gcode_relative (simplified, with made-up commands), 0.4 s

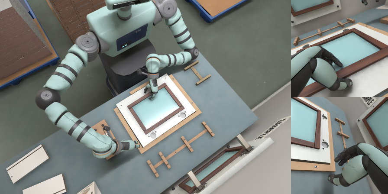R 568 -301 110, -7 5 -100, 58 82 0, 31, tips 13 18 104, 20 61 106, 5 61 106. L 377 -67 31, 1 -49 -87, -100 -1 0, 23, tips 13 -13 104, 13 -61 105, 6 -37 59. Base. Camera 681 -288 1027, -29 19 -94, 55 83 0

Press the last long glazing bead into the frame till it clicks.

T1 G91 G1 X0.0 Y0.0 Z0.0 A0.0 B0.0 C0.0 S30.9
T2 G91 G1 X6.4 Y0.3 Z14.4 A5.1 B0.0 C-0.2 S19.2
T2 M100 (thumb) -0.5 -4.6 0.0
